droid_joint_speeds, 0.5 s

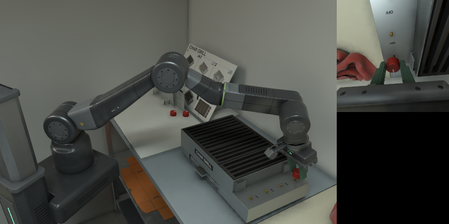R joints 67 67 27 11 71 -39, 343 -738 971, 27 -16 -95, 51 86 0, 31. Torso joints 485. Base. Camera -492 -814 1603, 72 49 -48, 55 -83 -2

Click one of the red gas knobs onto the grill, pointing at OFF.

[0.00, 0.03, 0.03, 0.00, -0.06, 0.02, 1.00, 0.000, 0.000, 0.000, 0.000]
